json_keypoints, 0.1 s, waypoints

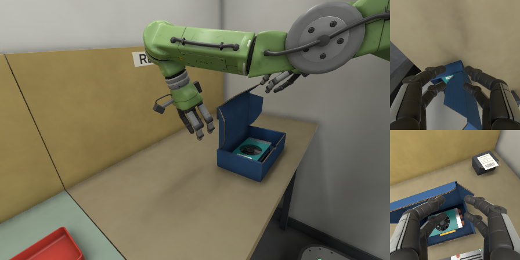R 434 -71 1059, 71 -5 -71, -23 -96 -17, 36, tips 18 -26 147, 18 26 147, -18 26 147, -18 -26 147. L 530 232 979, -14 -31 -94, 91 -41 0, 34, tips 19 25 147, 18 -25 146, -18 -26 146, -18 25 147. Base. Camera 212 627 1207, 59 -69 -41, -78 -63 -7
{"right": {"points": [349.4, -65.1, 1143.5, 440.6, -44.5, 1063.3, 427.5, -97.7, 1054.0], "thumb": [18.4, -25.9, 147.1], "index": [18.4, 25.7, 147.0], "middle": [-18.4, 25.8, 146.8], "ring": [-18.4, -25.8, 147.1]}, "left": {"points": [546.6, 269.3, 1092.3, 555.1, 221.0, 979.5, 505.5, 243.5, 979.3], "thumb": [18.6, 25.2, 146.9], "index": [18.4, -25.2, 146.3], "middle": [-18.4, -25.5, 146.5], "ring": [-18.4, 24.9, 147.0]}, "base": [0.0, 0.0, 0.000]}

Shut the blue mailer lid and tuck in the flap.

{"right": {"points": [396.5, -133.6, 1155.3, 453.2, -111.4, 1048.2, 420.3, -154.9, 1036.3], "index": [18.4, 26.0, 146.9], "middle": [-18.4, 26.1, 146.8], "ring": [-18.4, -26.1, 147.0]}, "left": {"points": [546.2, 270.3, 1092.5, 554.8, 222.4, 979.5, 505.2, 244.3, 979.4], "thumb": [18.9, 25.2, 146.9], "index": [18.4, -25.3, 146.3], "middle": [-18.4, -25.7, 146.4], "ring": [-18.4, 25.0, 146.9]}, "base": [0.2, -0.1, 0.000]}
